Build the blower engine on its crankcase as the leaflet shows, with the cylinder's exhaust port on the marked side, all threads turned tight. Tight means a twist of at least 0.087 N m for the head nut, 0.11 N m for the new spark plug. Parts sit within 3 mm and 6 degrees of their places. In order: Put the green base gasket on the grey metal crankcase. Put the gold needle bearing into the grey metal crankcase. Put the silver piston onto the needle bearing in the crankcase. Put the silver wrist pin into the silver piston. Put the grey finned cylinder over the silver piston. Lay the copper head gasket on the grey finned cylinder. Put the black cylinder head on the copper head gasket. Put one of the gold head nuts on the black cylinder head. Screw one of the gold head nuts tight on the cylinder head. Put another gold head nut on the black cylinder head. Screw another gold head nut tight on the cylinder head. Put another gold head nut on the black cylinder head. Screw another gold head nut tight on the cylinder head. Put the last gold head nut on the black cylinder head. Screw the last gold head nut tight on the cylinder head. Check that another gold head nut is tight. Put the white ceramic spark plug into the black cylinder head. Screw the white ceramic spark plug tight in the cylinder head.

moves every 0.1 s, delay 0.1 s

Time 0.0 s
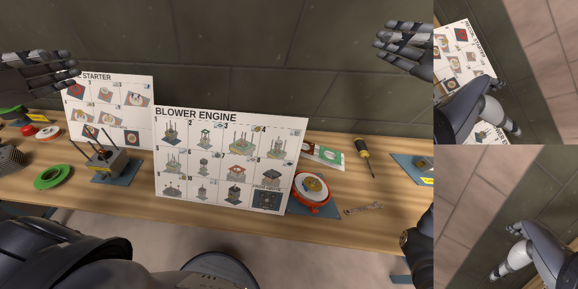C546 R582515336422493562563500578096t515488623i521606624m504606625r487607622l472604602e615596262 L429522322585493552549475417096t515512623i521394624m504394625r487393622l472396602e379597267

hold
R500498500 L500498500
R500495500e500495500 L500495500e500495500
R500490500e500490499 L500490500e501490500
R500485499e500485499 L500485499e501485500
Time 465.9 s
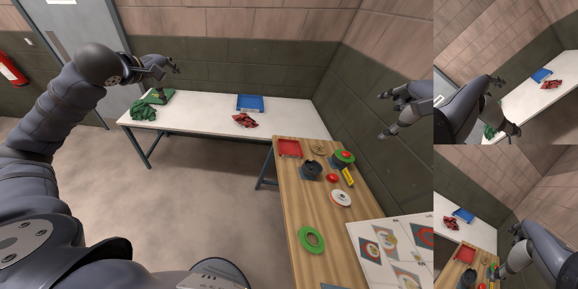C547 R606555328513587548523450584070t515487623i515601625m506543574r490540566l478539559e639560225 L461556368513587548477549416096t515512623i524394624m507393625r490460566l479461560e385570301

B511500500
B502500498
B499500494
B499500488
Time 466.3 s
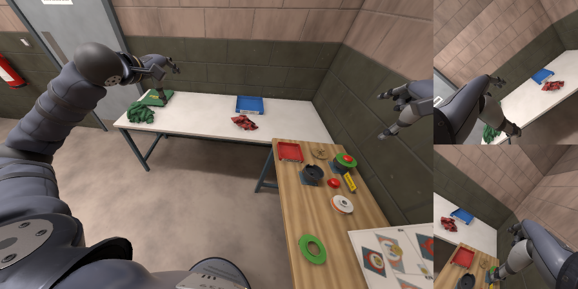C546 R606555328513587548523450584070t515487623i515601625m506543574r490540566l478539559e639560225 L461555368513587548477549416096t515512623i524394624m507393625r490460566l479461560e385570301

B500500483
B500500477
R502501502 L502501502500501500500 B500500472
L501500500 B500500467
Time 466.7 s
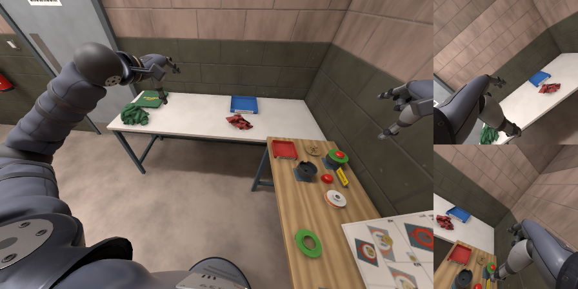C546 R606555328513587548523450584070t515487623i515601625m506543574r490540566l478539559e639560226 L461555368513587548477550416096t515512623i524394624m507393625r490460566l479461560e386570302

B500500462
R500499497 B500500457
R501500499 B500500453
B500500449
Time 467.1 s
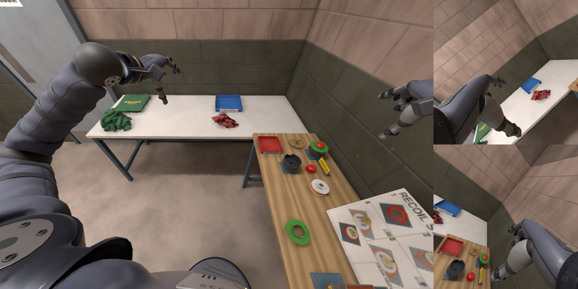C546 R606555328513587548523450584070t515487623i515601625m506543574r490540566l478539559e639560226 L462555368514587548477550417096t515512623i524394624m507393625r490460566l479461560e386570302

B500500444
L501500500 B500500440
B500500437
B500500433
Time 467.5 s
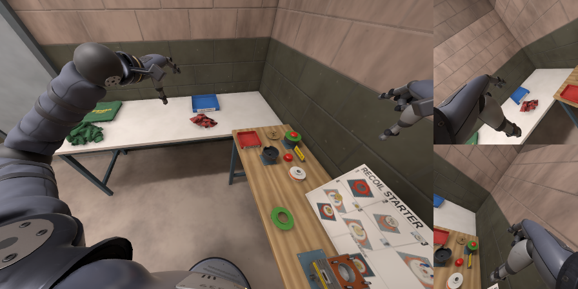C546 R606555328513587548523450584070t515487623i515601625m506543574r490540566l478539559e639560225 L462555368514587548477550417096t515512623i524394624m507393625r490460566l479461560e386570301

R501500499 B500500430
B500500427
L501500500 B500500424
B500500422
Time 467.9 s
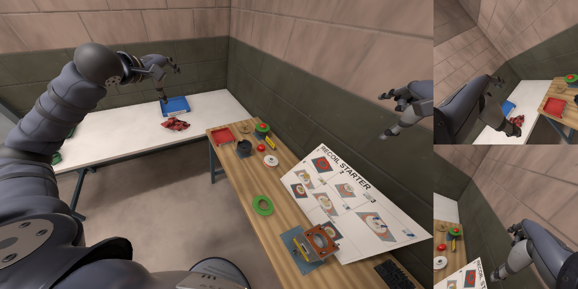C546 R606555328513587548523450584070t515487623i515601625m506543574r490540566l478539559e639560225 L462555368514587548477550417096t515512623i524394624m507393625r490460566l479461560e386570302

B500500420
B500500418
L500499499 B500500417
B500500416
